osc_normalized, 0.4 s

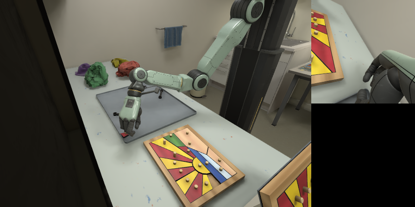R 732 3 58, 2 2 -100, 76 65 3, 10, tips 22 36 129, 23 77 130, 8 52 89, -13 49 79. Base. Camera 940 547 566, -44 -73 -53, -85 52 -2

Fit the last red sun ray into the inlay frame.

[0.138, -0.278, -0.048, 0.007, 0.009, 0.394, 0.83, 0.000, 0.000, 0.000, 0.000, 0.000, 0.000, 0.000, 0.000, 0.000, 0.000, 0.000, 0.000, 0.000, 0.000, 0.000]
